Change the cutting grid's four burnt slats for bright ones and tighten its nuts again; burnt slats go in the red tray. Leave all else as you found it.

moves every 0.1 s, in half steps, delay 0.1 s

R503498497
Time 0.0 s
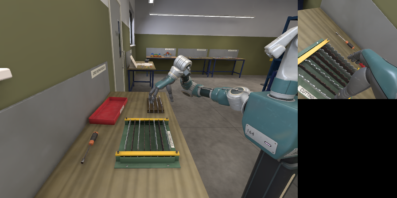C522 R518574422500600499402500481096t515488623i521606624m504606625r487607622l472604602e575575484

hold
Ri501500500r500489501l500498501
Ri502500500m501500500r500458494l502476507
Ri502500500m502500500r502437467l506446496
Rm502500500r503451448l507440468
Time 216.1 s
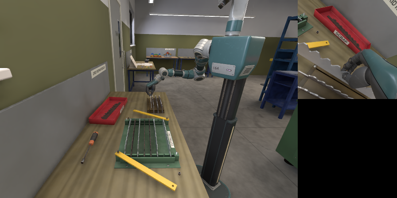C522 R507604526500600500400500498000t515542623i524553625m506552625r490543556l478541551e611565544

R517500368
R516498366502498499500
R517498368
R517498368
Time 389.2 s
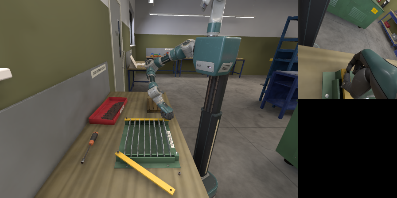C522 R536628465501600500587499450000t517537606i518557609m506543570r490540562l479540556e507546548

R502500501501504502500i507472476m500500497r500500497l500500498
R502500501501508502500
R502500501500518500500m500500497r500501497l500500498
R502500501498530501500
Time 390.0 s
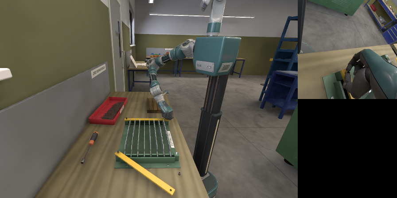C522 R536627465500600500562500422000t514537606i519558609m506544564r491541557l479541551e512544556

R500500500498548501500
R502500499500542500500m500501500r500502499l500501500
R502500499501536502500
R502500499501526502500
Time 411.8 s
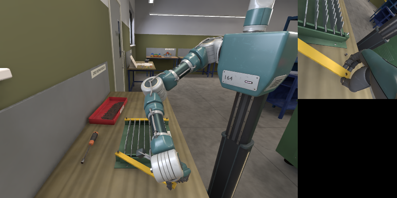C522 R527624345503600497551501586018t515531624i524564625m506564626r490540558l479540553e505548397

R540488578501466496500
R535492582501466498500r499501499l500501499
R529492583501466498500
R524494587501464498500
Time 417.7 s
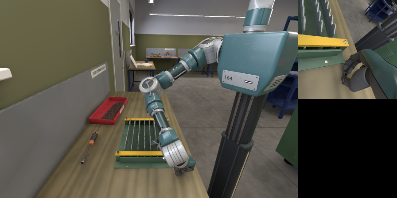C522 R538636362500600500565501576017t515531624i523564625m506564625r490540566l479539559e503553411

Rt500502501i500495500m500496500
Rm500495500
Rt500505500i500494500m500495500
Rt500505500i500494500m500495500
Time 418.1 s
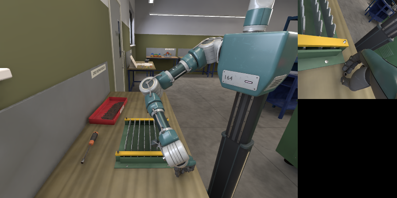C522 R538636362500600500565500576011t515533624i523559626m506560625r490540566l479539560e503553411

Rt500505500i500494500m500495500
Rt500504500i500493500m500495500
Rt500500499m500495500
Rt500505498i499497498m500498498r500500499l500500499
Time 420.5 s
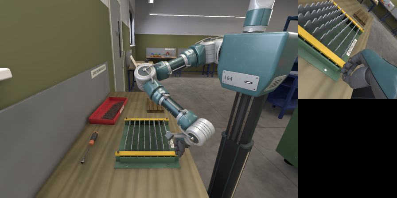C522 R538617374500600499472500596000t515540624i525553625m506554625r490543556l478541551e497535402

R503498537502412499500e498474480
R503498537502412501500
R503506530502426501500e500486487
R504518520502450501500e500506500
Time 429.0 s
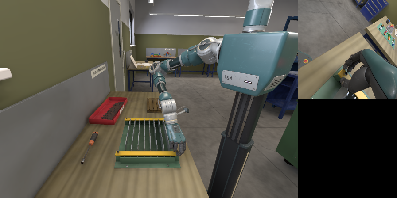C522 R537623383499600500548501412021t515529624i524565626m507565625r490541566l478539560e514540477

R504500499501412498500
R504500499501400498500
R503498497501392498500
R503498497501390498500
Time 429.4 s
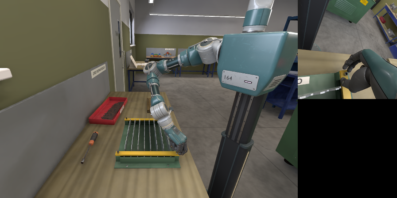C522 R538623384500600500594500465021t515529624i524565626m507565625r490541566l478539560e505542463

R503498497502390499500e464512400
R504498499502390499500
R502500499504390501500
R502500499504390501500e480502397
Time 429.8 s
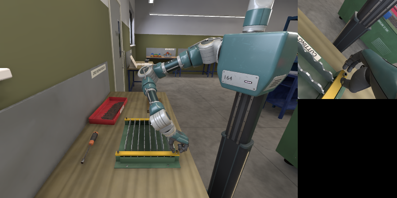C522 R538623384500600499590500544021t515529624i524565626m507565625r490541566l478539560e499544442

R501500498502390501500
R501500498502390501500
R504500499502392501500
R503498497502398501500e499488425
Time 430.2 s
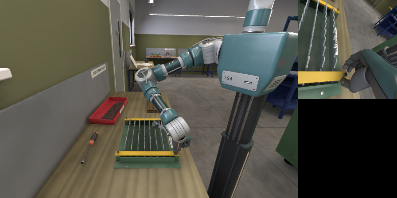C522 R538623383501600499529500596021t515529624i524565626m507565625r490541566l478539560e497544423

R501498498502406501500
R501500498502416501500
R504500499502442501500
R504498499501474502500
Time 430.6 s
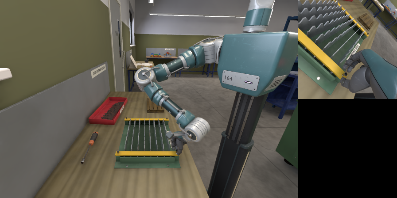C522 R538623383500600500470500595021t515529624i524565626m507565625r490541566l478539560e497541411

hold
R502500499
hold
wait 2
R504500499
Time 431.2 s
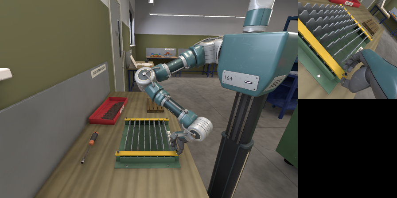C522 R538623383500600500468500595021t515529624i524565626m507565625r490541566l478539560e497541411

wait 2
Rt500499500i500499499
R501500498500496500500t500504500i500494499m500496500
R501500498500492500500i500495500
R504500499500490500500m500495500
R504500499502492499500t500503500i500496500m500495500
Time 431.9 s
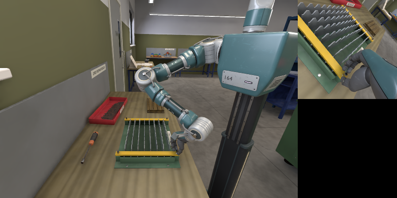C522 R538623383500600500463500593012t515533624i524560625m507561625r490541566l478539560e497541410

Rt500503500i500495500m500495500
Rt500503500i500495500m500495500
R502500499498502501500t500503500i500495500m500498500
R502500499498510501500t500503500i500495500m500501500
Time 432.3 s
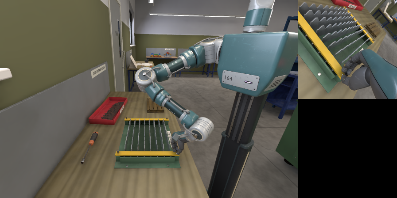C522 R538623383500600500462500593004t515536624i524555626m507556626r490541566l478539560e497541410

R504498499500540500500
R504500499500574500500t500504499i499498499m499496499l501500499
R502500499498594501500t500506498i498497498m499494498r500500497l501500497
R502500501498600501500t501508497i498496498
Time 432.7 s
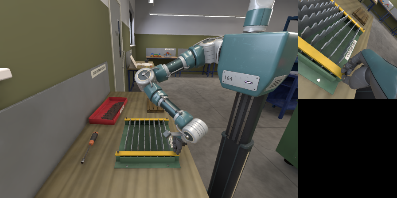C522 R538623383500600500509500600002t515538624i524553626m506556625r490541565l479539558e497544418

R504500501498602501500t501508497m500495498r500500497l501500497e499506573
R504500501498604501500t501510497i499494498r500500497l501501497
R504498499498604501500t501511496m500495498
R504498499498604501500t501509497m500496498r500500497l500500498
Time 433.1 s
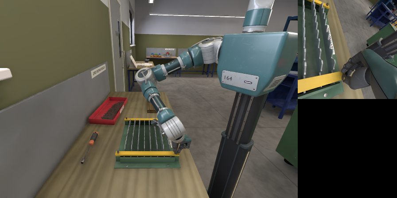C522 R537623383500600500576500565000t515538624i524553625m506554625r490540561l479540555e498545435

R504500501498604501500t501511496r500500497l500500498e516494595
R504500501498604501500t501509497i498495498l500500498
R504498499498604501500t501508497i498497498m500498499r500501497l500501498
R504498499496604501500t501510497i498496498m500497499
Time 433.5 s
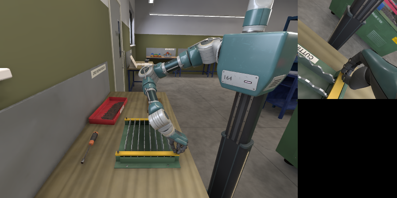C522 R537623383500600501600500491001t515538624i524552625m506554625r490541558l479540552e502544455

R504500499497602503500t501509497i499496498m500498499l500501499
R503500497499602502500t501508498r499501499l500501499e534478580
R503498497498596501500t501509497m500497498
R505498496498590501500t500508498i499496499m500497499r500502499l500501500
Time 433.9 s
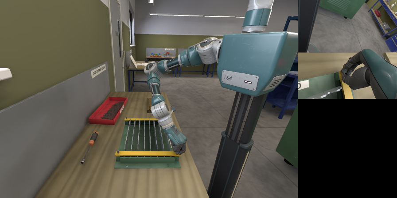C522 R537623383500600501560501420001t515538624i524553625m506554625r490542556l478541551e510540472

R505498496498582501500t500508497i499497499e552512556
R505498496498576501500t501509497
R503500497499576502500t501511496i499496498
R505500496501580502500t501512496m499496498
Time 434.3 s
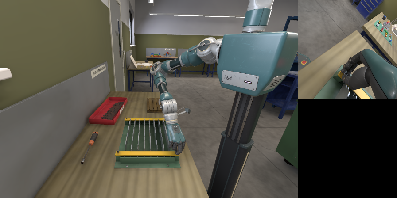C522 R537623383500600500506500400001t515538624i524552625m506554625r490543556l478542551e521545482

R505500496501590502500t501513495i498495498
R503500495499598502500i498496499
R503498495499604502500
R501498496499606502500t502512496
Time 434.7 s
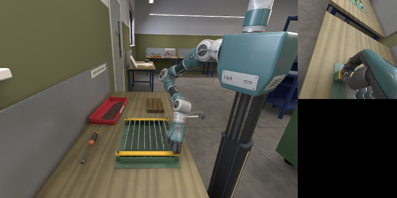C522 R537623383501600500438500422000t514538623i523552625m506554625r490543556l478542551e539559484

R501500496499606502500
R501500496501606502500
R501500498502606501500
R499500498502604501500e601576405
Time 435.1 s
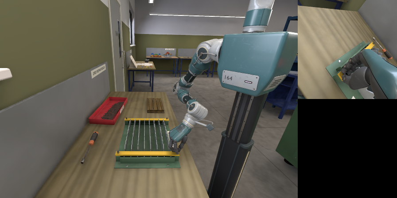C522 R537623384500600499402500479000t514538624i523552625m506554625r490543556l478542551e563578472

R499500498502594501500t502513496i499494498m500494497
R501498498502580501500e592542408
R501500498502550499500
Re531508472
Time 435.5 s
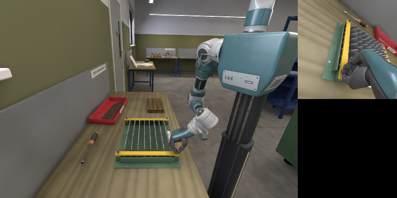C522 R537623384500600500406500535000t514538624i524552625m506554625r490543556l478542551e580587455

hold
hold
R501498498t501510497i499496499m500495498
Rt501504499i500499499m500498499e515500495
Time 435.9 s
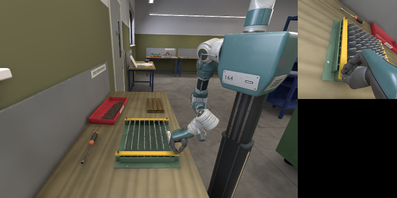C522 R536623384500600500407500536000t514538624i524552625m506554625r490543556l478542551e582588454

R503498497500498500500t500499500i500501500m500501500e524500495
Re522500498
R501498498500496500500t500498500i500502500m500502500
R501500498500490500500t500498500i500502500
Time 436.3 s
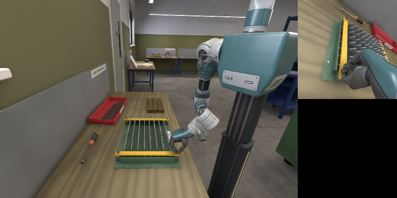C522 R536623384500600500406500535004t514536624i524554626m506556626r490543556l478542551e585588453

R502500499500464500500t500495500i500506500m500505500r500499501l500500501
R502500499500434500500t501493500i500510500m500509499r500498504l501498503
R502502499502410499500m500509499r500499503l500499503e414454603
R502502499502398499500m501504500r500499506l500498505
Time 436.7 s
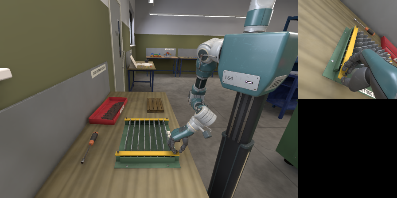C522 R537623384499600501402500481020t515529624i524564625m506566625r490542559l478540554e575582468

R502500499501392498500
R502500499501392498500l500500503e366406582
R502500499499392498500m500499500r500500502l501500502
R500500500499394498500r500500502
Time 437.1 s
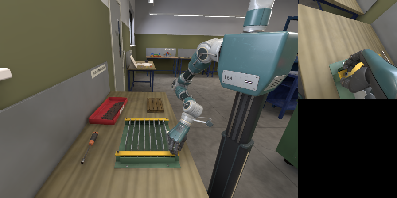C522 R537623383499600501438500422021t515529624i524565626m507565625r490541564l478540558e548564484

R500500500501398498500
R500498500501402498500r500499502l500500501
R498498499499410496500
R498498499499416496500
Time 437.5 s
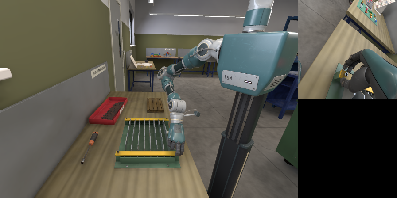C522 R538623383500600501507501400021t515529624i524565626m506565625r490540566l479539559e526548484

R500500500499420498500
R500500500500420500500
R501500498501412498500
R501500498501404498500
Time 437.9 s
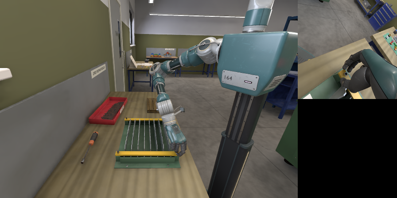C522 R538623383500600500571500429021t515529624i524565626m506565625r490540566l479539559e514544475

R501498498501396498500
R504498499502392499500
R504498499502392499500
R503500497502390499500
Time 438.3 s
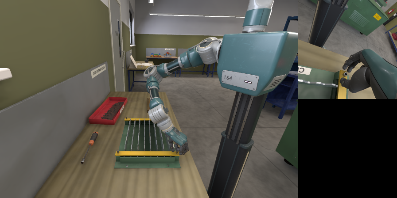C522 R538623383500600499600500490021t515529624i524565626m506565625r490540566l479539559e506548458

R501500498504390499500e468510399
R501500498504390501500
R499498498502390501500e474492399
R502498499502392501500
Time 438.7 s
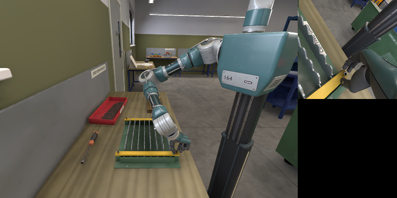C522 R538623383500600499568500573021t515529624i524565626m506565625r490540566l479539559e500549437

R500500500502394501500
R501500498502398501500e494490423
R503500497502408501500e490476426
R503498497502418501500e488462424
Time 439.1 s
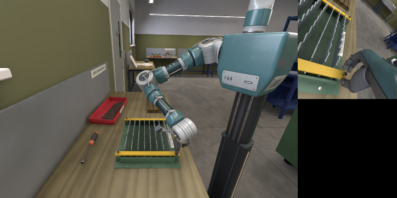C522 R538623383500600499510501600021t515529624i524565626m506565625r490540566l479539559e498546420

R501498498502446501500e490464445
R501498498500478500500
R502500499500496500500
hold
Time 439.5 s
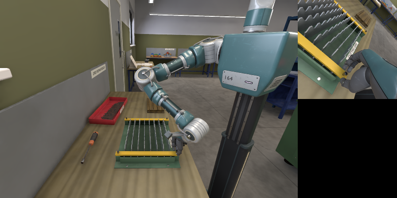C522 R538623383500600500485500599021t515529624i524565626m506565625r490540566l479539559e497541413

Ri500498500m500499500
R504500499500494500500t500504500i500494500m500495500
R504500499500484500500
R504500499500478500500t500504500i500494500m500495500
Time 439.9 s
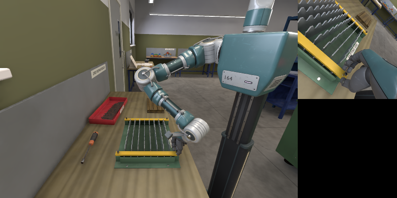C522 R538623383500600500477500597013t515532624i524559626m506560625r490540566l479539559e497541412

R502500499501478502500t500504500i500494500m500495500
R502498499501484502500i500494500m500495500
Rt500504500i500494499m500495500
R502500499500500500500t500504500m500500499
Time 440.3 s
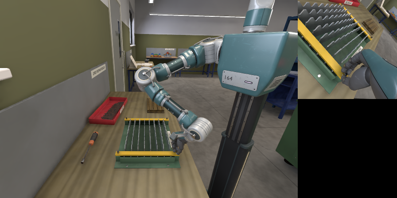C522 R538623383500600500468500595003t515536624i524553626m507556626r490540566l479539559e497541410

R502500499500506500500t500504500m500501499
R502500499500534500500t500503499i499498500m500497499
R502500499500570500500t501507497i498496499m499493498r500500498l500500498
R502500501498594501500t501509497i498495498m499492498r500500497l501500497
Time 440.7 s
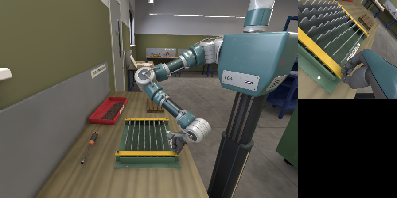C522 R538623383500600500503500600001t515537624i524552626m506555625r490540565l479539558e497542414

R504500501498606501500t502510496i498495497
R504500499498610501500t502512496i498494497m500494497r500500497l501501498e499506580
R504500499498610501500r500500497l500500498
R504498499498610501500l500500498
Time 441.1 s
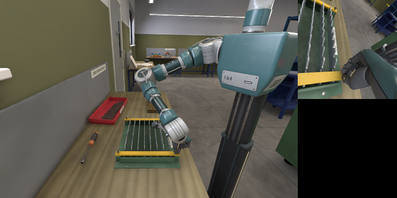C522 R537623383500600501568500573000t515538624i524552625m506554625r491540562l479540555e497544431

R504498499496610501500t501509497i499494498m500496498r500500497l500500498
R504500499496610501500t501508498i499495499m500497499l500501498e520492603
R504500499498610501500r500500497l500501498
R504500499498610501500t501509497r499501498l500501498
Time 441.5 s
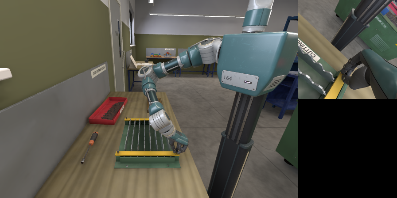C522 R538623383500600501600500499000t515537624i524551626m506554625r491540559l479541553e501543453

R504500499499610502500m500496498
R504500499499606502500t501511496i498495498m500495498r500501499l500501499
R503500497496602501500t501512495i498494497r500501499
R503500497496596501500t501511497i498495498e548496569
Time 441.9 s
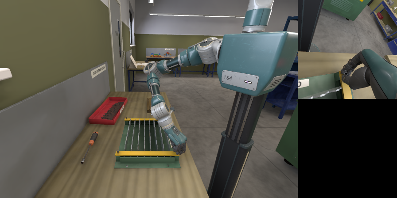C522 R538623383500600501569501428000t515537624i524551625m507554625r490541557l478542551e510540472

R503498497498584501500t501509497i499496498m499496498r500501499
R503498497500578500500r500501499
R503500497501576502500r500502499
R503500497499580502500t502512496i499495498
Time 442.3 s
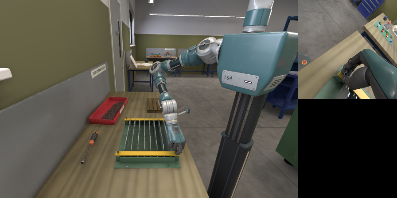C522 R538623383500600501515501401000t515537624i524551625m506554625r490542556l478542551e520544481

R503500497499586502500t502513496i498495498m500495498
R503500497499594502500t502514495i498495498
R503500497499604502500
R503500495501610502500
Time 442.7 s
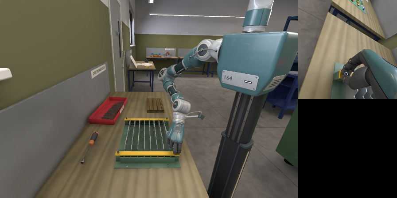C522 R537623383501600499439500420000t514538624i524551625m506554625r490543556l478542551e537557485

R501500496501612502500
R501498496501612502500
R501500498501612504500
R501500498501608502500e606578402
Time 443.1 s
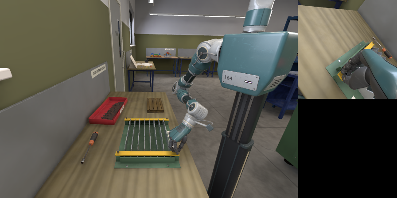C522 R537623384500600499402500481000t514538624i524551625m506554625r490543556l478542551e562578472

R501498498502596501500
R501500498502576499500e592542408
R503500497502542499500
R503498497502514499500t502512496
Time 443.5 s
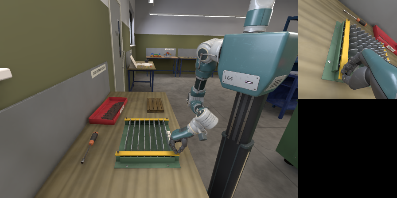C522 R537623384500600500407500536000t515539623i524552625m506555626r490543556l478542551e580588455

Rt502510497m500494497
Rt502511496i498493497m500493496
Rt501508497i499495498m500496498
Rt500502500i500499500m500499500e514498498
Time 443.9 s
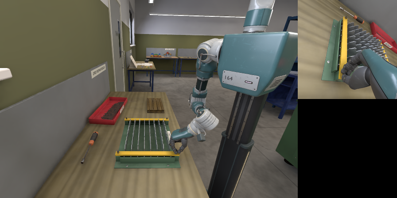C522 R536623384500600500407500536000t515538624i524551625m506554626r490543556l478542551e580588454

R503498497500498500500t500499500i500501500m500501500e522498498
Ri500502500m500502500e522500498
R501498498500498500500t500498500i500502500m500502500
R501498498500496500500t500497500i499502500m500502500
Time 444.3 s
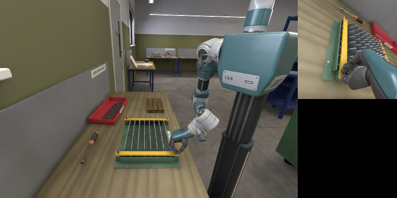C522 R537623384500600500406500535005t515536624i524554626m506557626r490543556l478542551e584588453

R501500498500484500500t500493500i500509499m499507499r500499502l500499501
R502500499500456500500t500493500i500513499m500510499r500497503l500500503
R502500499500428500500t500496500i500509500r500499505l500499504
R502500501500408500500m500502500r500499503
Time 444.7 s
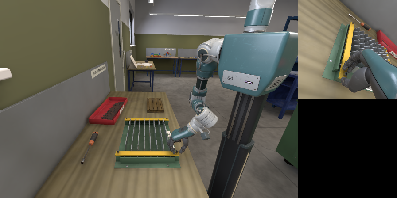C522 R537623384500600500400500505021t515529624i524565625m506566625r490541559l478541554e577584464

R500500500502398499500i500499500r500500502l501498505
R502500499501392498500t500499500i500499500m500498500r500500502l501498503e371416593
R501500498501390498500r500500502l501499503
R500500500499392498500r500500502l500500502
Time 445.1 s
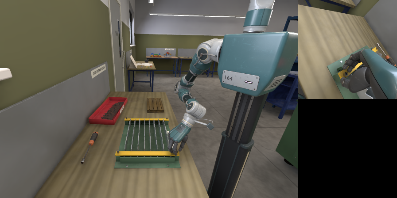C522 R537623383500600501426500432021t515529624i524565625m506565625r490541562l479539558e552568482

R500500500499394498500r500500502
R500500500499398498500r500500502
R500498500499404498500r500500502
R500498500499412498500
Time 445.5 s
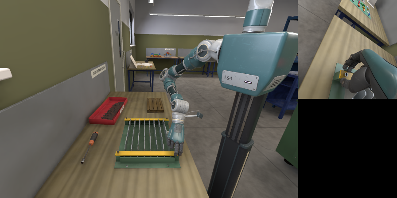C522 R538623383499600500502500400021t515529624i524565625m506565625r491541565l479539560e529551485

R498500499501418498500
R499500498501420498500
R499500498499418498500
R502500499501412498500
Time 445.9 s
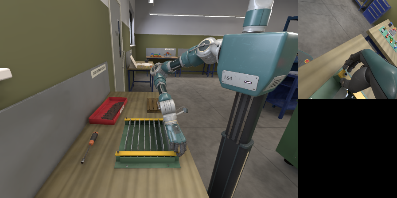C522 R538623383499600500553501415021t515529624i524565625m506565625r490541565l479539560e516544477

R502498499501404498500
R503498497501396498500
R503498497501392498500
R501500498502390499500e461516405
